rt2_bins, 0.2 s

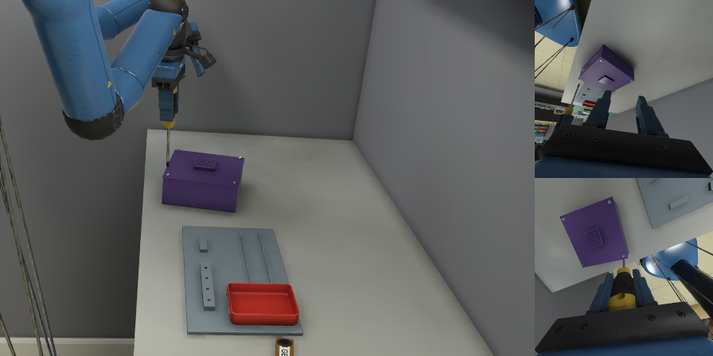R 431 101 233, 10 9 -99, -60 -79 -13, 31. L 588 329 247, 11 -59 -80, 99 7 9, 44. Base. Camera -185 -1236 735, 51 76 -40, 85 -51 11

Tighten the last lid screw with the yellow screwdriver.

0 128 129 128 122 124 174 255 128 128 128 128 128 128 135 128 128 128
